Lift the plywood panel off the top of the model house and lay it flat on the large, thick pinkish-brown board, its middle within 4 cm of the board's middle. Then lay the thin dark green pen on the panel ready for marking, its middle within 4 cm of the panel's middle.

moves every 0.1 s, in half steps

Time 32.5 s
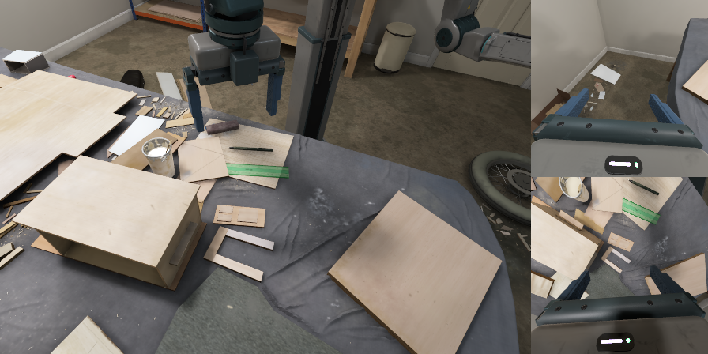C549 R493574343500600500592500540110e437525415 L699601359510550414401517498110e658591488

R501496504 L500498502
E499489
E497464
E495434
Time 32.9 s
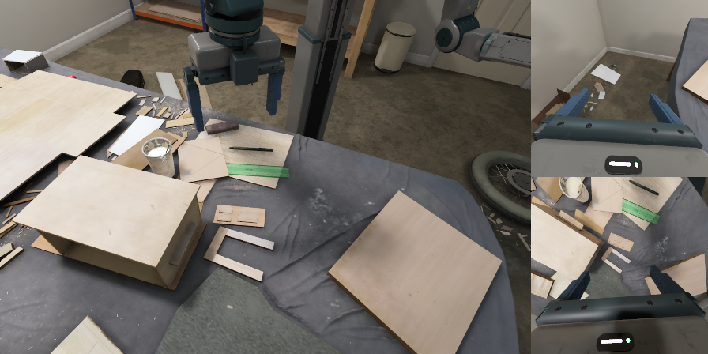C549 R493574344500600500592500540110e437525415 L699601359510550414401517498110e658591488

E494413
E494412
E495434
hold
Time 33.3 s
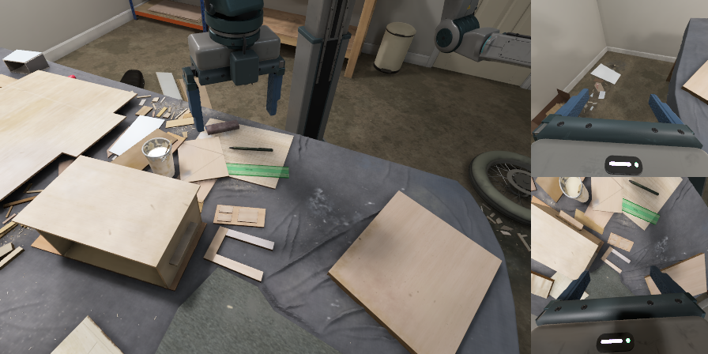C549 R493574344500600500592500539110e437525415 L699601359510550414401517498110e658591488

hold
hold
hold
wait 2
R499498504498500502460
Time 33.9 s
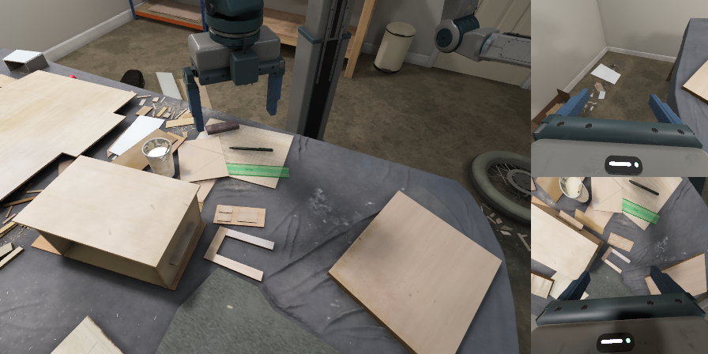C549 R493574343500600500592500539110e437525415 L699601359510550414401517498110e658591488

R485508507494498511460
R471520510490498521460
R456530513486496532500
R446534518484494538460
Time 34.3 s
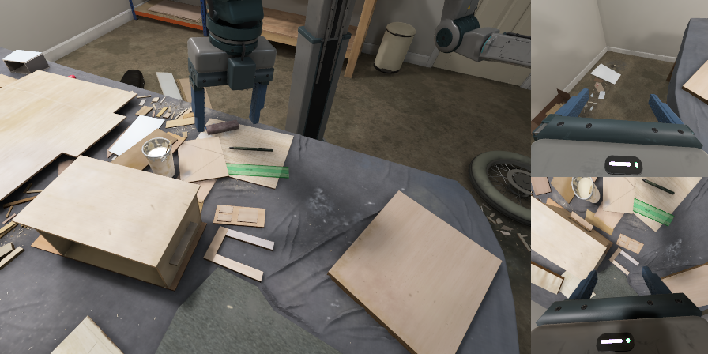C549 R488578345488599495590513541071e436524416 L699601359510550414401517498110e658591488

R441532519480494541468
R441530519478492541500
R438528517476492542500
R438526517476490542500
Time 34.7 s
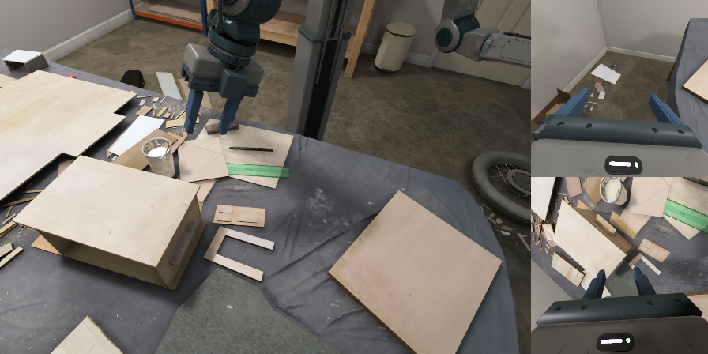C549 R479583347468593484584536541050e433520420 L699601359510550414401517498110e658591488

R438524517474490542500
R439522519474490540500
R437522522473488538500
R435522522473488538500
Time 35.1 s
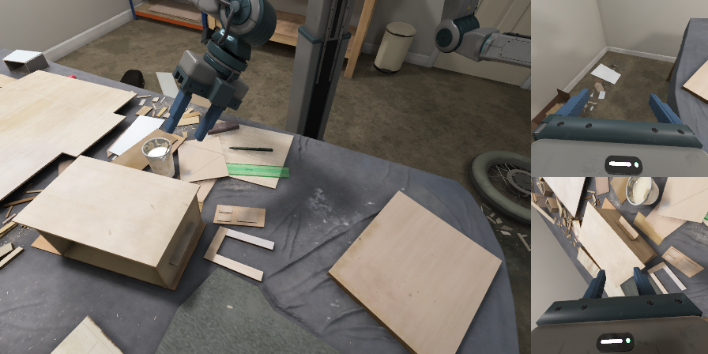C549 R467588349447578466568563538050e431518424 L699601359510550414401517498110e658591488

R433522522471486537500
R434522524471484535500
R432520527468482533500
R431520529468480531500
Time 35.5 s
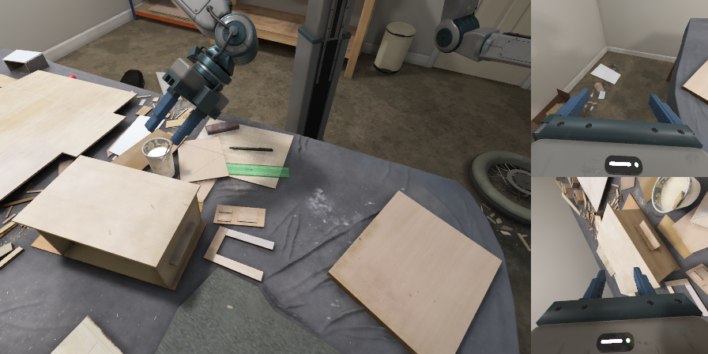C549 R456592353437559449551581531050e429514428 L699601359510550414401517498110e658591488

R431520529467478529500
R429520531469476529500
R427518534469474527500
R426516536470472525500
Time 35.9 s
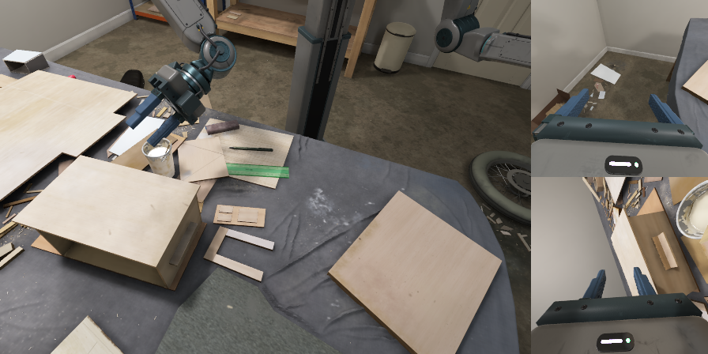C549 R443596358438538431533592520050e426513435 L699601359510550414401517498110e658591488

R424514537470470525500
R422514537472468524500
R418516538472466524500
R413518541475466526500
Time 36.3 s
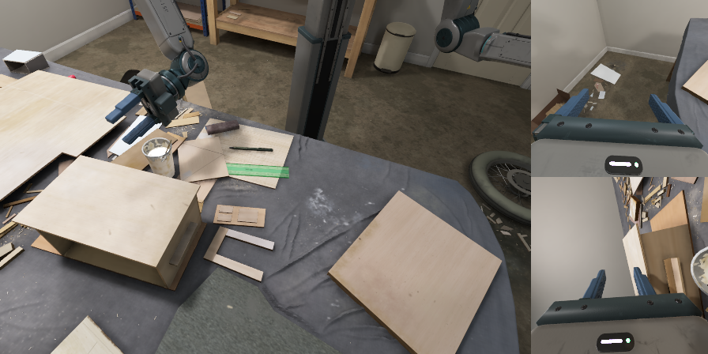C549 R430599363448517416517598509050e425514445 L699601359510550414401517498110e658591488

R413526543477468525500
R418534546481474525500
R435538542488480521500
R455538536494486518500
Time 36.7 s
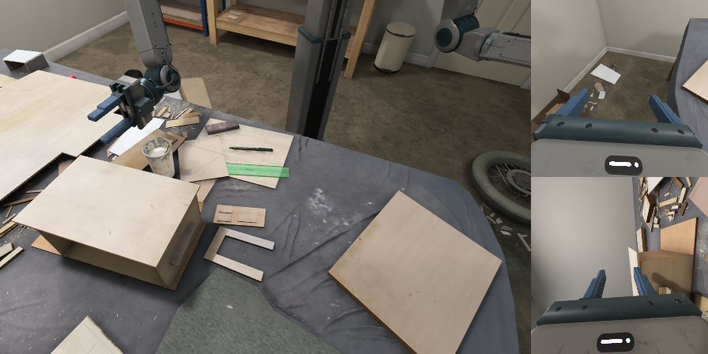C549 R418604369458503409505600501050e427524461 L698601359510550414401517498110e658591488

R474526524
hold
hold
hold
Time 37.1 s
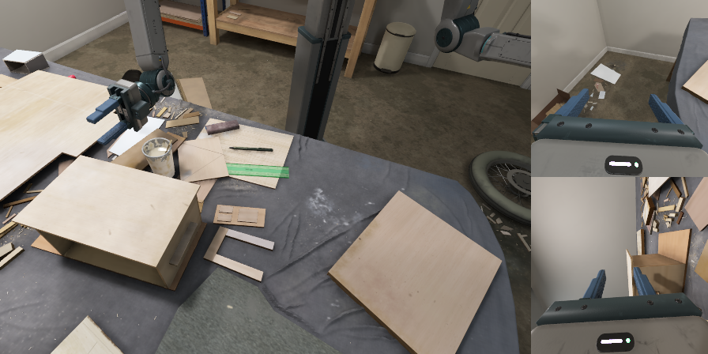C549 R414608371462500408500600500050e429529466 L699601359510550414401517498110e658591488

hold
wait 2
R501494504
hold
R503494503
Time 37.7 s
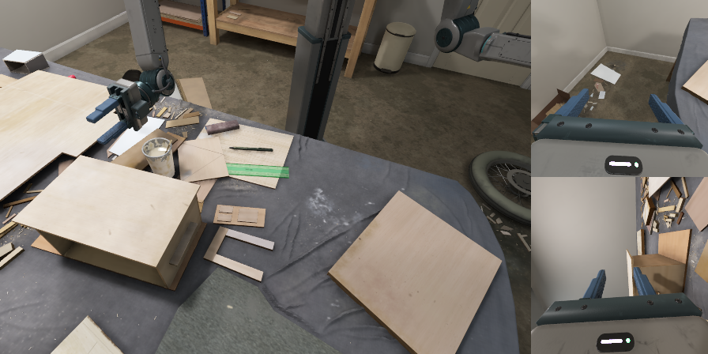C549 R414608372462500408500600500050e429529466 L699601359510550414401517498110e658591488

hold
hold
hold
R493510487
R488526472
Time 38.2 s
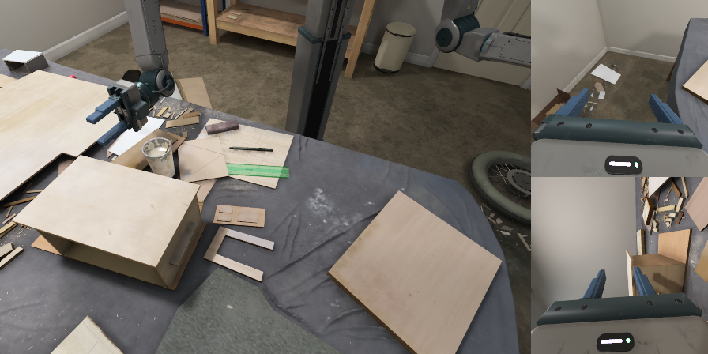C549 R414608370462500408500600500050e429529466 L699601359510550414401517498110e658591488

R479534451500498500500
R475534440
R474524434500498500500
R474512436
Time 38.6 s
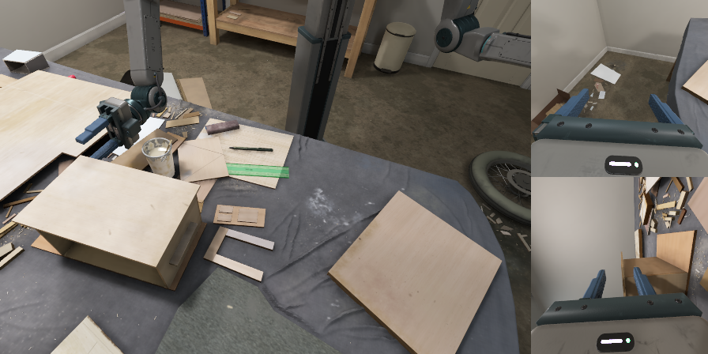C549 R410614360463500407500600500050e433539464 L699601359510550414401517498110e658591488

R479504447
R484500463
R492498479
hold
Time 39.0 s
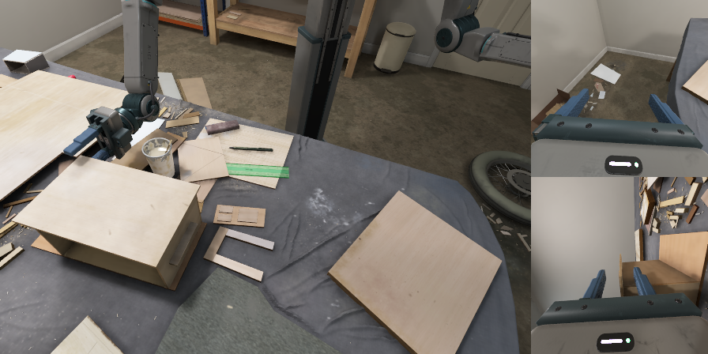C549 R407615354463500407500600500050e435543460 L699601359510550414401517498110e658591488

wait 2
R500496502500500500460
R500496502500500500460
R500496502500500500460
hold
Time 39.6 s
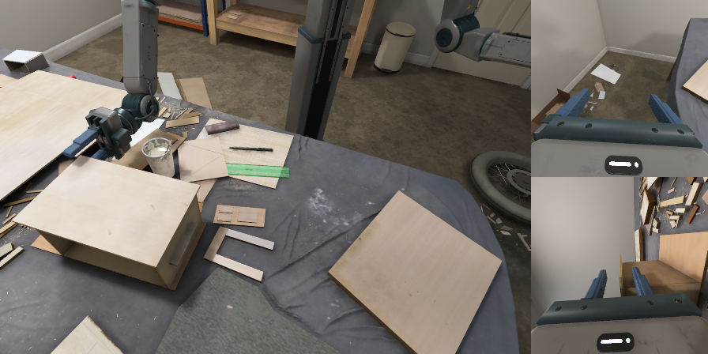C549 R407615353463500407500600500035e435543460 L699601359510550414401517498110e658591488

R500496502500500500460
R500498502500500500475
hold
hold
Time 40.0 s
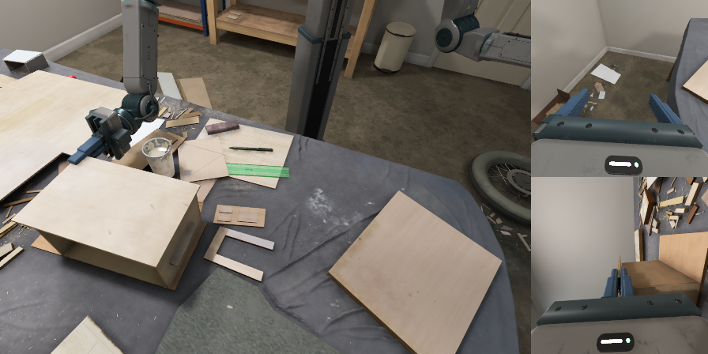C549 R407615353463500407500600500005e435543460 L699601359510550414401517498110e658591488

R500492502
R501476504498500500500
R503452503
R511422502
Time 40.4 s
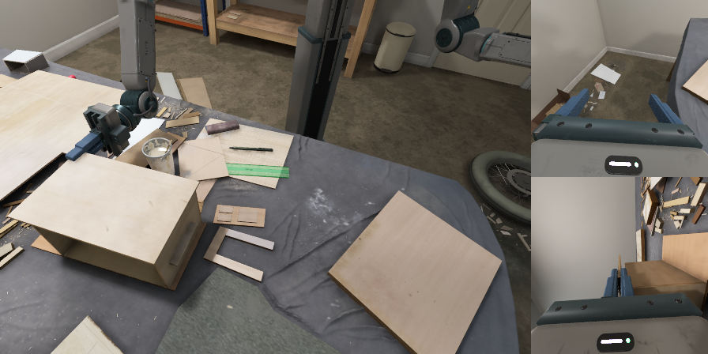C549 R407611354463500407500600500005e433540459 L698601359510550414401517498110e658591488

R526400497498498500500
R560404491500496500500
R596422488500494500500
R625452484500494500500
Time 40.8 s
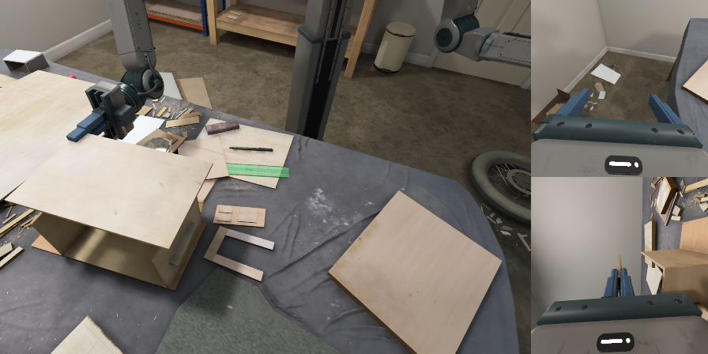C549 R415598352464500407500600501005e426520450 L698601359510550414401517498110e658591488

R639474483498492500500
R643488482498492500500
R645494481498490498500
R647496479498490498500
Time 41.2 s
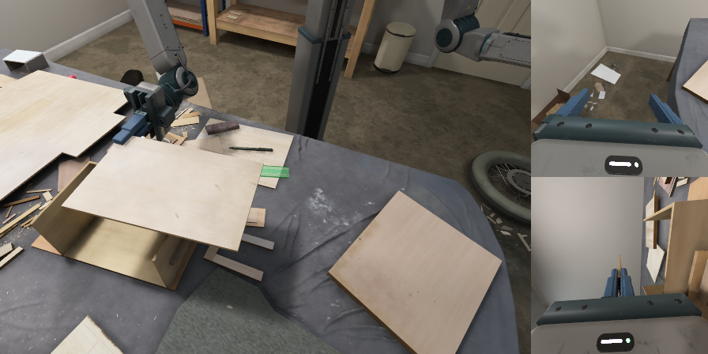C549 R440595349468501405499600501005e427526453 L699601359510550414401517498110e658591488

R649496479498490498500
R651496478498490500500
R651496478498490500500
R649496479500490500500
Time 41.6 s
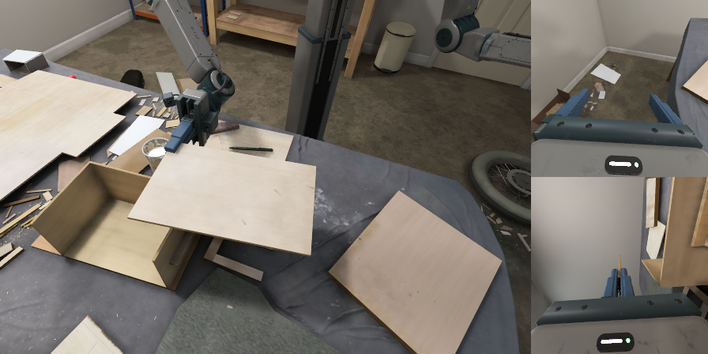C549 R465596345473501404498600501005e436545461 L699601359510550414401517498110e658591488

R649496479500490498500
R649496479500490498500
R651498478498490498500
R651498478498490498500
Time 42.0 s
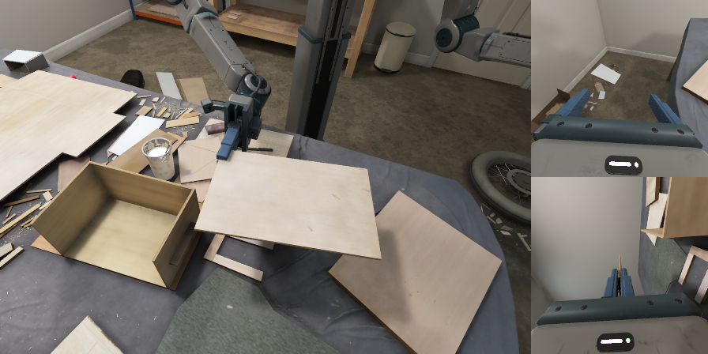C549 R489596341477501403498600502005e453565467 L699601359510550414401517498110e658591488

R651498480498490498500
R651498480500490498500
R651500480500490500500
R649504479500490500500
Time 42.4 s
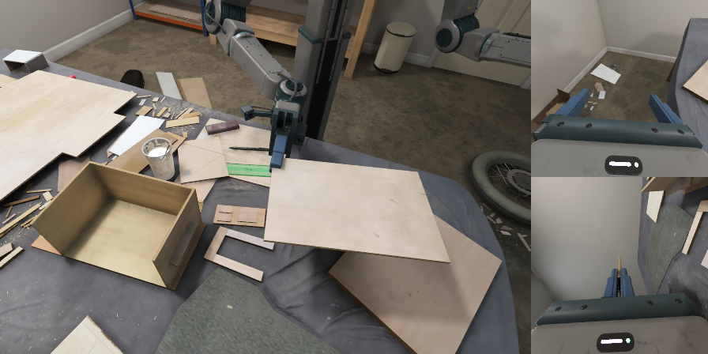C549 R510597338482502402498600502005e477582471 L699601359510550414401517498110e658591488

R649512479500490502500
R645526479502490502500
R643540480505492503500
R635556482509492506500
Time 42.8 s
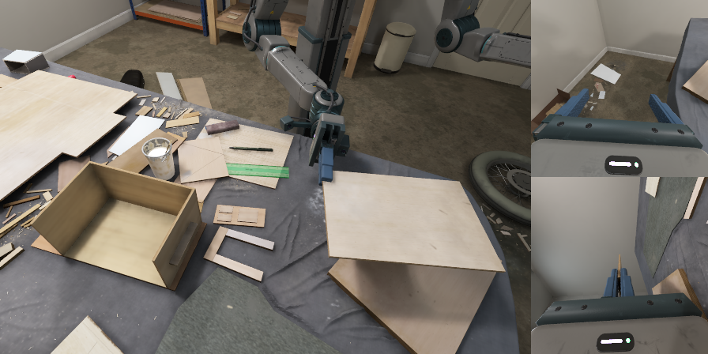C549 R536602334486503401495600504005e503592471 L699601359510550414401517498110e658591488

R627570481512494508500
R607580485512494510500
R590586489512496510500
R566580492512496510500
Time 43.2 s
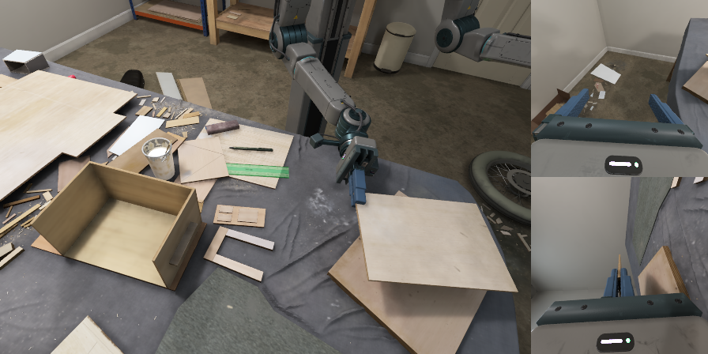C549 R552613332488509401489599510005e523595469 L699601359510550414401517498110e658591488

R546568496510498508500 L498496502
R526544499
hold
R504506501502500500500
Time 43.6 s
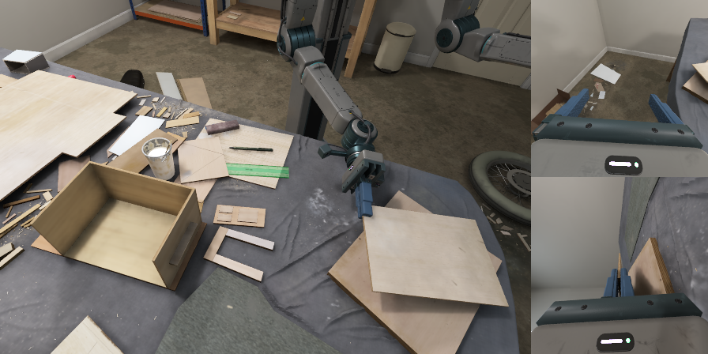C549 R558623331489513402485598515005e528595466 L699601359510550414401517498110e658591488

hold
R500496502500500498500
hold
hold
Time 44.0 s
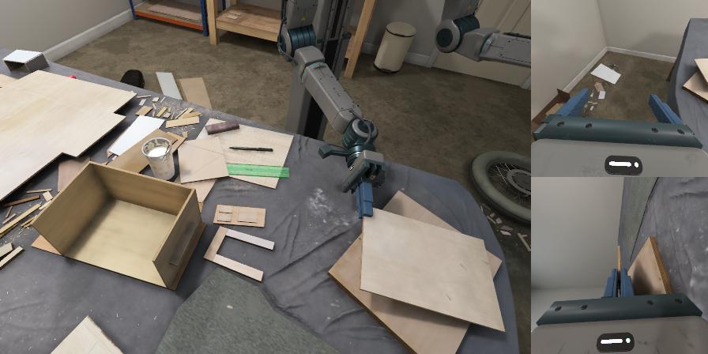C549 R558623331489514402485598515005e529595466 L699601359510550414401517498110e658591488

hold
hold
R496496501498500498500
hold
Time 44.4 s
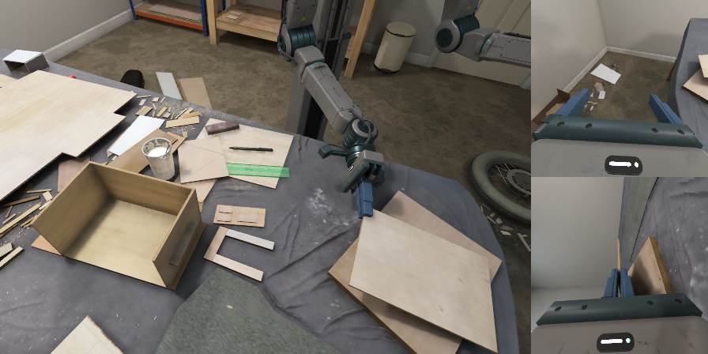C549 R558623331489514402486598515005e529595466 L699601359510550414401517498110e658591488

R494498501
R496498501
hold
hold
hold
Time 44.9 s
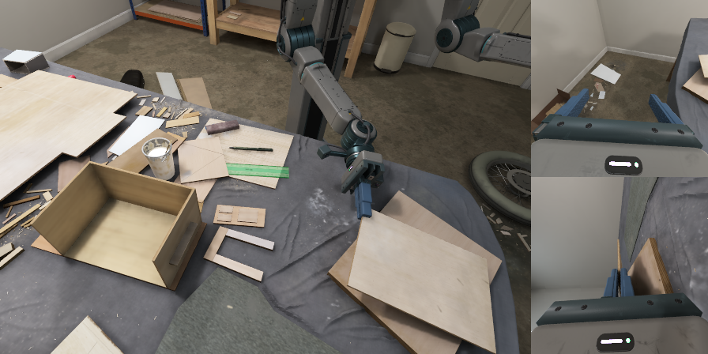C549 R558623331489513402486598515005e528595466 L699601359510550414401517498110e658591488

R509488512500490498500
R517484523501482496500
R520504528501476496500
R518528529501478496500
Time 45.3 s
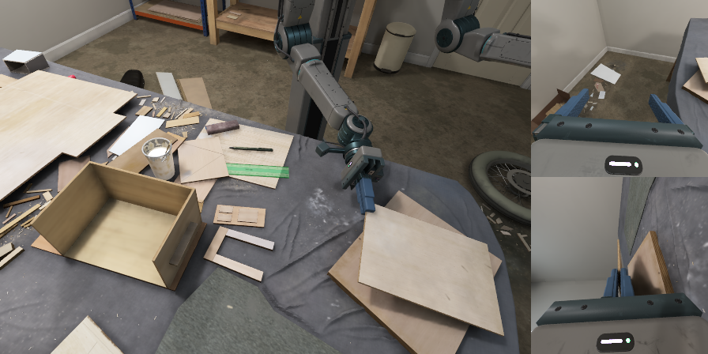C549 R560623334498514401486598515005e526594469 L699601359510550414401517498110e658591488

R514542519
R508542510
R503528503
R500512502500498498500
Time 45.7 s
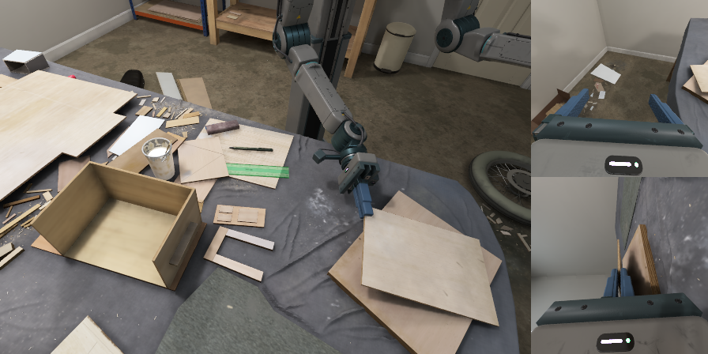C549 R562629336503515401486598514005e525594470 L699601359510550414401517498110e658591488

hold
hold
hold
hold
R498498500500500502540
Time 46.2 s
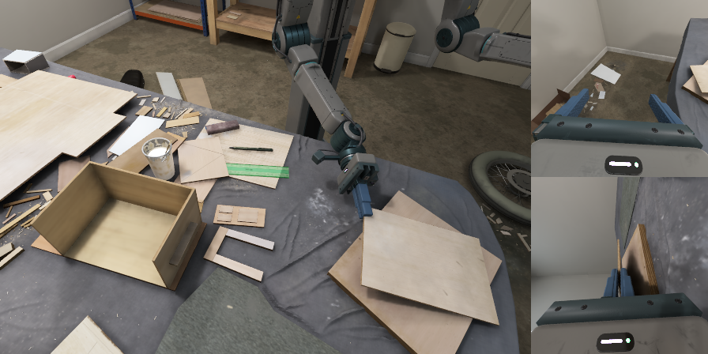C549 R562630336503515401486598514005e525594470 L699601359510550414401517498110e658591488

R498498500500500502540
R498498500500500500540
R498498500500500500540
R498498502500500500540
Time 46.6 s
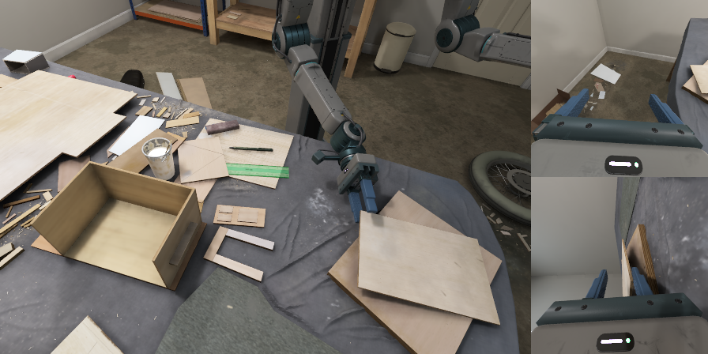C549 R562630336503515401486598515045e525594469 L699601359510550414401517498110e658591488

R500496502500500500540
R500496502500500500540
R500496502500500500538
hold
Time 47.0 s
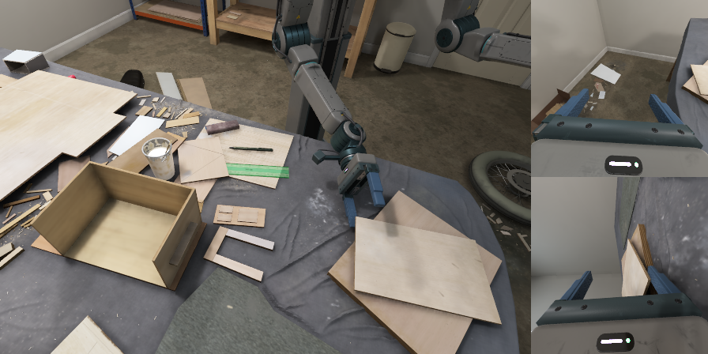C549 R562630336503516401486598515110e525594469 L699601359510550414401517498110e658591488

R498498502
R496500499506500501500
R496504493516502501500
R497504486527500500500
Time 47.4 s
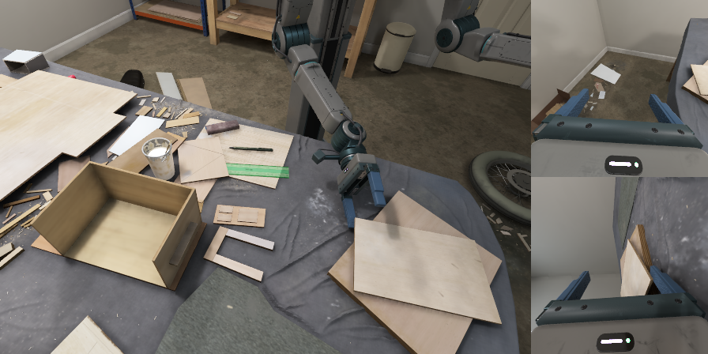C549 R561630336503519402485597518110e525594469 L699601359510550414401517498110e658591488

R499506484535500501500
R501506484539500500500
R503508485543498501500
R504510489547498500500
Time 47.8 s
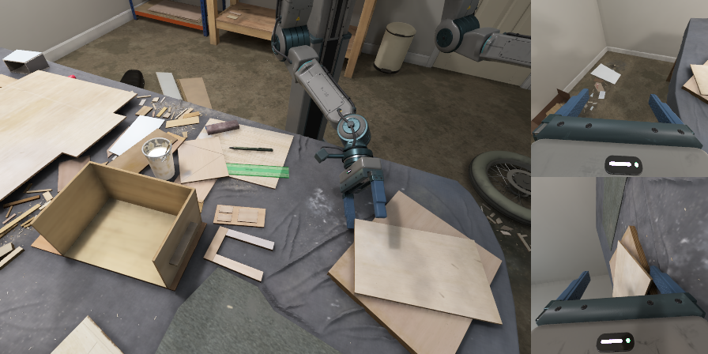C549 R561631333502536407485592535110e524595465 L699601359510550414401517498110e658591488

R504510501545498501500
R505510515541498500500
R503504534533498499500
R499496553523498501500
